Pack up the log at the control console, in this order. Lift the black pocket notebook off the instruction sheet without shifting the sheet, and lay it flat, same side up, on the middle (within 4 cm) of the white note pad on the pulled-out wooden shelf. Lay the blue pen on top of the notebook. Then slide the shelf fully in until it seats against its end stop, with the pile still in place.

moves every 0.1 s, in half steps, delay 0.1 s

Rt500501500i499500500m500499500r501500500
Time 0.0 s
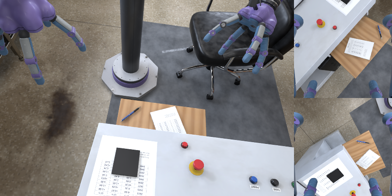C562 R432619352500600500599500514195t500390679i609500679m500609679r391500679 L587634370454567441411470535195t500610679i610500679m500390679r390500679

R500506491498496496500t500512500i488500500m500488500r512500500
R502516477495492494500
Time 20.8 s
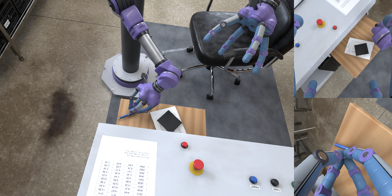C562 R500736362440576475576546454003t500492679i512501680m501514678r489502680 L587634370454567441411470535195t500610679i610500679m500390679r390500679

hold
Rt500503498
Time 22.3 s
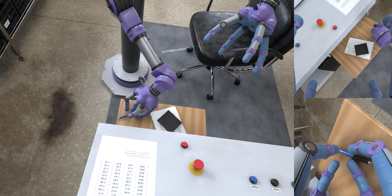C562 R499744360444580476580543458031t500474679i526500679m500525679r475501679 L587634370454567441411470535195t500610679i610500679m500390679r390500679

R500510500
hold
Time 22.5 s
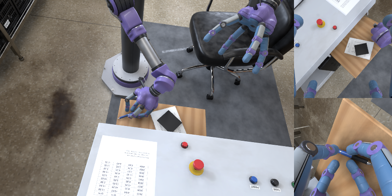C562 R499745360445580476580543458029t500475679i524498678m499523678r475500678 L587634370454567441411470535195t500610679i610500679m500390679r390500679

Ri503503502m502503502
Rm502504502
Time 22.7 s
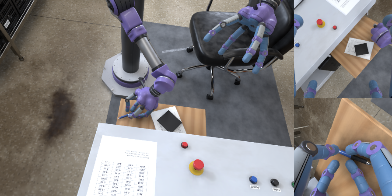C562 R499745360445580476580543458028t500475679i523498678m499522677r475500678 L587634370454567441411470535195t500610679i610500679m500390679r390500679

Rt500505500i498503502m502499502r504500500
Rm501499502
R496506502500500500500t500505500i497502501m501498501r504500500
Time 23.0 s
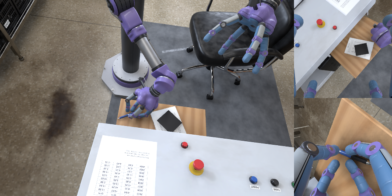C562 R500745360445580476580543458024t500478679i521498678m499521678r476500679 L587634370454567441411470535195t500610679i610500679m500390679r390500679

Rt500505500i496502500m501497501r505500500
Rt500505500i496502500m501497501
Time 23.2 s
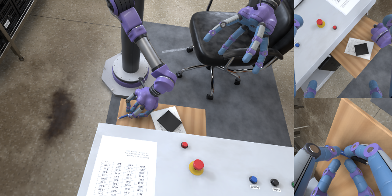C562 R499745360445580476580543458019t500480679i519498678m499519678r479500679 L587634370454567441411470535195t500610679i610500679m500390679r390500679

Rt500505500i496501501m501497501r505500500
Rt500505500i501501501m502496501r505500500
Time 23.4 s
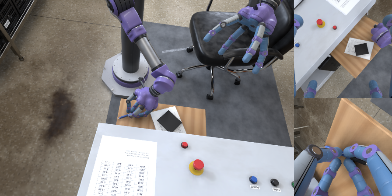C562 R499745360445580476580543458013t500484679i516499678m498516678r481500679 L587634370454567441411470535195t500610679i610500679m500390679r390500679

Rt500505500m502496500r505500500
Rt500505500m502495500r505500500
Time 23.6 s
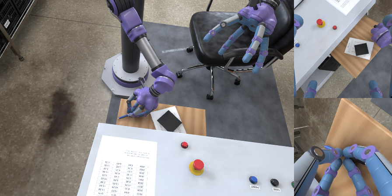C562 R499745360445580476580543458008t500487679i516498679m498515679r484500679 L587634370454567441411470535195t500610679i610500679m500390679r390500679

Rt500505500i502502500m502494500r505500500
Rt500505499m502494499r506500499
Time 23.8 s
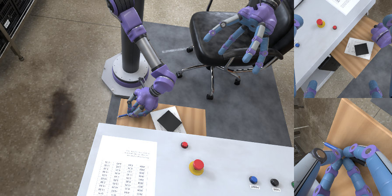C562 R499745360445580476580543458004t500489680i516498679m498513680r486500680 L587634370454567441411470535195t500610679i610500679m500390679r390500679

Rm502493499r507500499
Rt500504498i497502499m502495497r505500497
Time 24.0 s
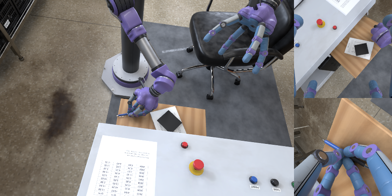C562 R499745360445580476580543458001t500491680i517498679m498512680r487500681 L587634370454567441411470535195t500610679i610500679m500390679r390500679

Rt500505497i495502498m501493495r507500495
R498502501
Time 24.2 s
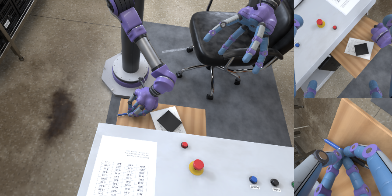C562 R499745360445580476580543458001t500491680i517498679m499511680r487500681 L587634370454567441411470535195t500610679i610500679m500390679r390500679

R498496501
R500490500t500506497i493502497m502490495r510499495
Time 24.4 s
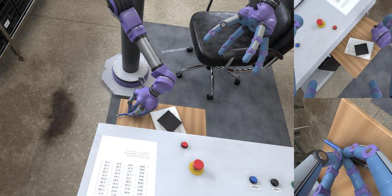C562 R499745360445580476580543458000t500492679i517498678m498512680r487501680 L587634370454567441411470535195t500610679i610500679m500390679r390500679

R500484500
R500482500t500506496i493501496m500490494r511499494
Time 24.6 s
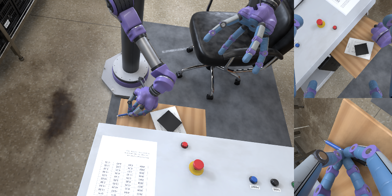C562 R499744360445580476580543458000t500492679i516499678m500511679r487501680 L587634370454567441411470535195t500610679i610500679m500390679r390500679

R500480500t500507496i491501496m500489494r512499494
R502474499t500508496i490501495m500488493r513499493
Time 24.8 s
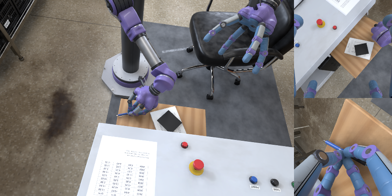C562 R499742360445580476580543458000t500492679i516498678m500510679r488501680 L587634370454567441411470535195t500610679i610500679m500390679r390500679

R500472500t500509495i489502494m500487492r514499492
R498474501t500506496i492502495m501490494r511499493
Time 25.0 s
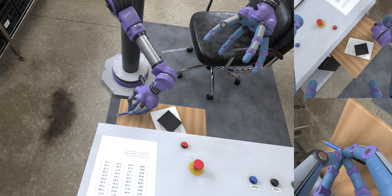C562 R499739360445580476580543458000t500493679i515498678m499510679r488501680 L587634370454567441411470535195t500610679i610500679m500390679r390500679

R500482500t500503498i497502498m501495497r506500497
R500494500t500502498
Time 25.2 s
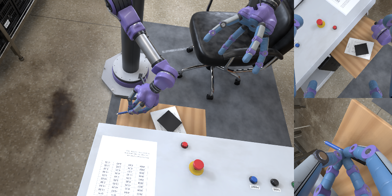C562 R499736360445580476580542458000t500492679i516498678m499510679r488501679 L587634370454567441411470535195t500610679i610500679m500390679r390500679

Rm501495497r506500497
Rr506500497
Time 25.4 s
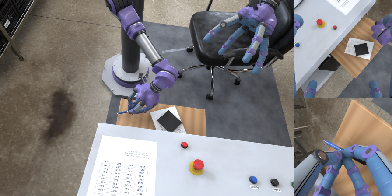C562 R499736360445580476580543458000t500492679i516499678m500511679r487501680 L587634370454567441411470535195t500610679i610500679m500390679r390500679

hold
R500500500500498500500
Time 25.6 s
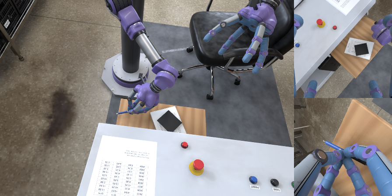C562 R499736360445580476580543458000t500492678i516499678m500511679r487501680 L587634370454567441411470535195t500610679i610500679m500390679r390500679

R504498494503490496500r505500497
R509496487507480492500
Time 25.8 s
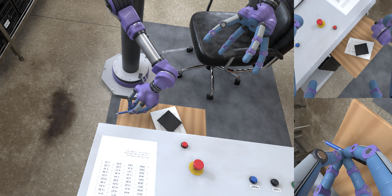C562 R499736360445580475581543459000t500492678i516499678m500511679r487501680 L587634370454567441411470535195t500610679i610500679m500390679r390500679

R514494482508472489500m501495497
R519496484506466488500
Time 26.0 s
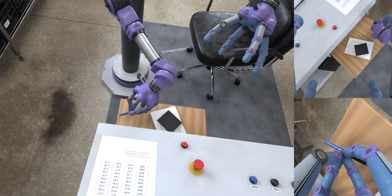C562 R501735358450583473585541467000t500492678i516499678m500511679r487501679 L587634370454567441411470535195t500610679i610500679m500390679r390500679

R522496485504464489500
R522496485504464489500r505501497
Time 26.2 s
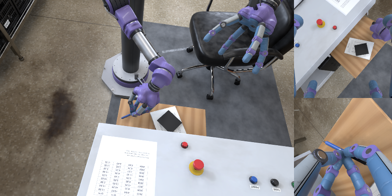C562 R503735356457585469590538480000t500492678i516499678m500511679r487501679 L587634370454567441411470535195t500610679i610500679m500390679r390500679

R523496487502464490500t500502498
R522498490502464490500
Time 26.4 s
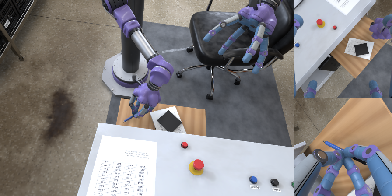C562 R506735355465587466593535492000t500492678i516499678m500511679r487501679 L587634370454567441411470535195t500610679i610500679m500390679r390500679

R523496489500464491500
R523498489498464492500
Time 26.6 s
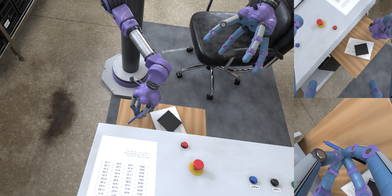C562 R508735353473588462595532505000t500491678i516499678m500511679r487501679 L587634370454567441411470535195t500610679i610500679m500390679r390500679

R524498491497464493500
R525500492497464495500
